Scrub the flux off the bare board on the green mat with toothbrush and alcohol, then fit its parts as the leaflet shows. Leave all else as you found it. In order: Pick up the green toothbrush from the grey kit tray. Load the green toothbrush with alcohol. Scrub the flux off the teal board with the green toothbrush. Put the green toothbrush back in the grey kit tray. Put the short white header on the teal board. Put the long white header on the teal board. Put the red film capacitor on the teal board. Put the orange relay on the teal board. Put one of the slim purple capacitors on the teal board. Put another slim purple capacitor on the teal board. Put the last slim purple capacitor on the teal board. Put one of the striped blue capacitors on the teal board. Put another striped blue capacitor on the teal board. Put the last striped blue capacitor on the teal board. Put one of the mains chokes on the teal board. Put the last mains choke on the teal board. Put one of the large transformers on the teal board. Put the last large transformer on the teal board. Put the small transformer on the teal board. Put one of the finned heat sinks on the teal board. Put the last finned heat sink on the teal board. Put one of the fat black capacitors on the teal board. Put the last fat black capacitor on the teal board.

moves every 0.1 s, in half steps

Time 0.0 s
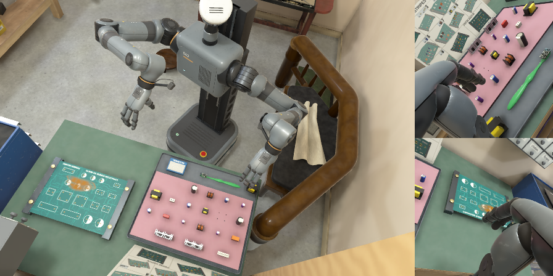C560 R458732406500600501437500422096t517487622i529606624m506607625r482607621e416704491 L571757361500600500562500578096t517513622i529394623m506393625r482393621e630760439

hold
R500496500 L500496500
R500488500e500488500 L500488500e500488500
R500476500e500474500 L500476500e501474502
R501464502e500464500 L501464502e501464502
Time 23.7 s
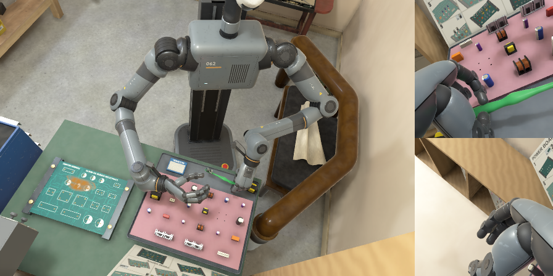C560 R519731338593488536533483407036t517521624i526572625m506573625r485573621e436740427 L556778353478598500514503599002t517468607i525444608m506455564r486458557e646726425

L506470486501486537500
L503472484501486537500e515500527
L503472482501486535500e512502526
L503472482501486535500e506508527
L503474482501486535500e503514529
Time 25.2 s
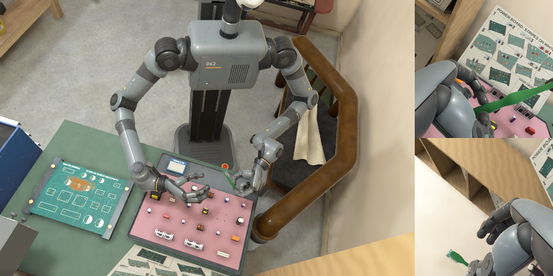C560 R519731338593488536533483407036t517521624i526572625m506573625r485573621e436740427 L549754342409534478474492596002t517468607i525444608m506455564r486458557e638745448

L475474506501486535500
L471474509503486535500
L470474511503486535500
L471478513501488531500
L475482514499490523500
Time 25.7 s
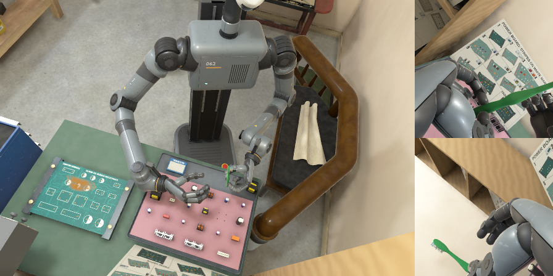C560 R519731338593488536533483407036t517521624i526572625m506573625r485573621e436740427 L542747344406507467466481592002t517468607i525444608m506455564r486458557e619757460

L481486512500492519500
L488490508500496513500
hold
hold
hold
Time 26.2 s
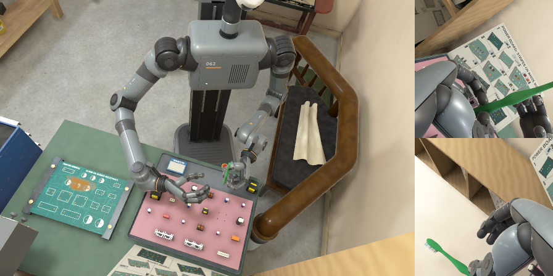C560 R519731338593488536533483407036t517521624i526572625m506573625r485573621e436740427 L540745346407500464465479591002t517468607i525444608m506455564r486458557e611759465

R520500510497500499500t500502500i500498500m500498500r500495500
R540500521t500509498i500494499m500497499
R559500528497500499500t500503500i500496500m500497500r500498500
R568500531497500499500t500505499i500496499m500498499r500499500
R563500526497500499500t501513497i499492498m500496499
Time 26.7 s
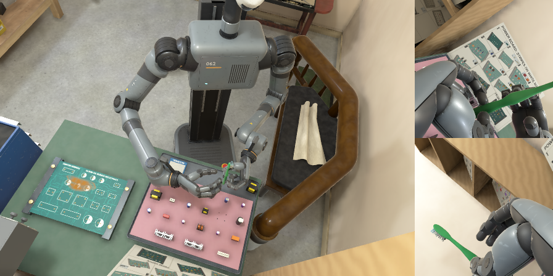C560 R532731344592487536533480408024t517527623i525566624m506570624r485569621e439743428 L540745346407500464465479591002t517468607i525444608m506455564r486458557e611759465

R548502519t500501500i500499500m500499500
R531500513t500506499i500497500m500498500
R519500509t499493502i500505501m500500501
hold
Rt500494501
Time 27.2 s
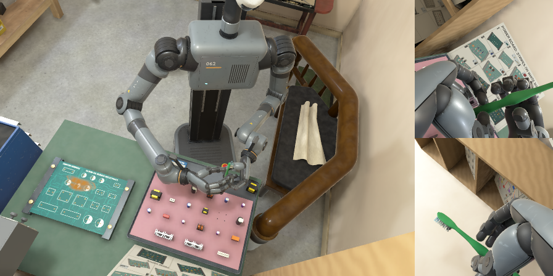C560 R538731347592487536533480408024t517527623i525567625m506568625r485569621e441745428 L540745346407500464465479591002t517468607i525444608m506455564r486458557e611759465

hold
hold
R501498502t500503500i500497500m500497500r500497500
R503498501499500498500t500505500i500495500m500495500r500495500
Rt500505500m500495500r500495500
Rt500504500i500495500m500494500r500495500
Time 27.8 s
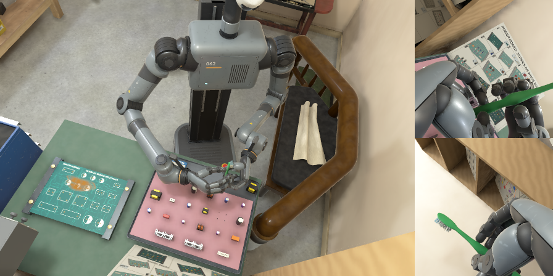C560 R539731347592487536533479408016t517531623i525564625m506563625r486564621e441745428 L540745346407500464465479591002t517468607i525444608m506455564r486458557e611759465

Rt500504500i500495500m500494500r500495500
Rt500504500i499495500m500494500r500494500
Rt500502500i500499500m500494500r501494500
Rt500505499i500496499m500498499r501494500
Rt502517494i499490496m500496497
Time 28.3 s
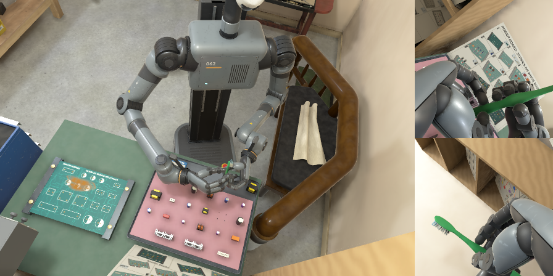C560 R538731347592487536533479408010t517533624i525560625m506558625r487555622e441745428 L540745346407500464465479591002t517468607i525444608m506455564r486458557e611759465

Rt503528489i499484494m500493496r500495498 L500500500
Rt504530487i499483493m500491496r500494497
Ri499482493m500490496
hold
Rr500495498
hold
